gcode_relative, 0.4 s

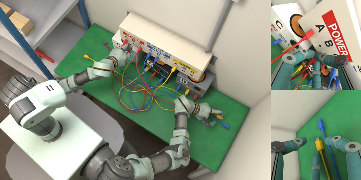R 598 -370 43, 44 -69 -58, -31 48 -82, 44, tips 0 -30 146, 26 15 146, -26 15 146. L 548 169 227, 85 10 -51, 51 6 86, 5, tips 0 6 145, 12 -5 145, -12 -6 145. Base. Camera 60 -323 1372, 27 26 -93, 63 -77 -3

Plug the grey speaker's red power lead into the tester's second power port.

T1 G91 G1 X0.0 Y0.0 Z0.0 A0.0 B0.0 C0.0 S44.3
T2 G91 G1 X1.2 Y0.0 Z-0.4 A0.0 B0.0 C0.0 S0.0
